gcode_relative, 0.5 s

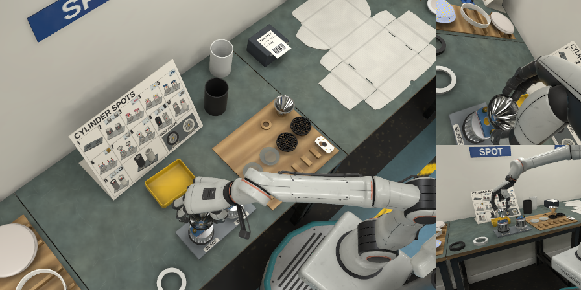R 504 328 174, 2 -1 -100, 84 55 1, 70, tips 20 21 177, 34 112 178, 9 112 178, -15 60 80, -31 59 72. Base. Camera 214 678 1566, 26 -36 -89, -76 -65 4

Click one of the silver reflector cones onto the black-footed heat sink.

G91 G1 X5.8 Y-6.1 Z-13.7 A6.8 B4.7 C0.3 S55.5
